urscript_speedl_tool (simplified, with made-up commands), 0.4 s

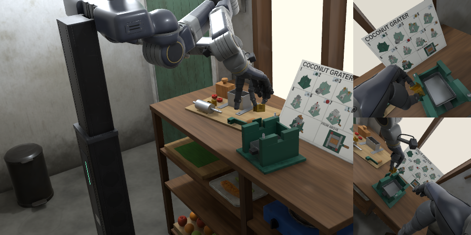R 175 562 1304, -1 100 0, 76 0 65, 96, tips 15 -12 123, 21 106 124, 4 106 125, -13 107 122, -28 104 102. L 241 674 1533, -8 95 -29, -91 -19 -37, 10, tips 15 -29 124, 15 -63 125, 7 -45 63, -10 -42 56, -22 -41 51. Base. Camera 870, -4 42 91, 99 10 0

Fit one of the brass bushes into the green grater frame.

right: speedl(in_tool([-0.001, 0.000, 0.000, 0.00, 0.00, 0.00]), a=5)
right: rq_move(0)
right: set_thumb([0.000, 0.000, 0.000])
right: set_index([0.000, 0.000, 0.000])
right: set_middle([0.000, 0.000, 0.000])
right: set_ring([0.000, 0.000, 0.000])
right: set_little([0.000, 0.000, 0.000])
left: speedl(in_tool([0.003, -0.010, 0.045, 0.00, 0.00, 0.02]), a=5)
left: rq_move(255)
left: set_thumb([0.000, 0.000, 0.000])
left: set_index([0.000, 0.000, 0.000])
left: set_middle([0.000, 0.000, 0.000])
left: set_ring([0.000, 0.000, 0.000])
left: set_little([0.000, 0.000, 0.000])
set_base([0.000, 0.000, 0.000])
